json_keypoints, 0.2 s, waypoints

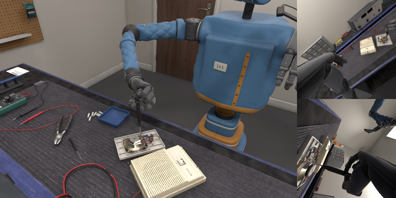R 659 -181 139, 97 22 -14, -18 94 27, 0, tips 17 35 107, 25 56 110, 6 45 64, -14 43 56. L 439 201 280, 0 0 -100, -100 0 0, 96, tips 17 13 122, 29 -106 123, 6 -107 125, -18 -107 121. Camera 1105 159 548, -69 -46 -55, -55 83 0
{"right": {"points": [542.9, -207.8, 155.0, 660.5, -190.4, 135.9, 656.9, -171.5, 141.4], "thumb": [16.7, 34.9, 107.0], "index": [24.7, 55.8, 109.8], "middle": [5.6, 44.7, 63.7], "ring": [-13.6, 43.2, 56.4]}, "left": {"points": [438.9, 201.0, 400.4, 380.6, 201.0, 280.5, 496.6, 201.1, 280.2], "thumb": [16.9, 12.6, 122.0], "index": [29.1, -106.0, 123.5], "middle": [5.6, -106.9, 124.6], "ring": [-18.0, -107.0, 121.0]}}

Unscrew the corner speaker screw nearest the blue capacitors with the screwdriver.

{"right": {"points": [547.3, -221.9, 152.3, 661.4, -188.3, 133.6, 655.1, -170.0, 138.9], "thumb": [19.9, 47.1, 101.8], "index": [23.7, 41.8, 99.6], "middle": [5.6, 44.7, 63.8], "ring": [-13.5, 43.3, 56.4]}, "left": {"points": [438.9, 200.8, 400.3, 380.7, 200.9, 280.4, 496.7, 201.0, 280.2]}}
